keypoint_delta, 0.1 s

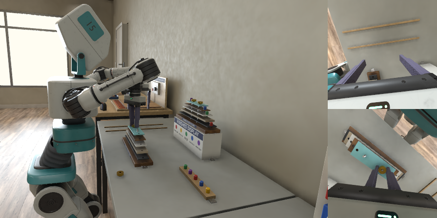R -151 338 1196, 0 100 0, -75 0 66, 28. L -164 299 1510, 0 100 0, 94 0 33, 128. Base. Camera 477, 1 20 98, 100 -4 0

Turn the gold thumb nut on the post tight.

R500500500478500518521500482 B500500500
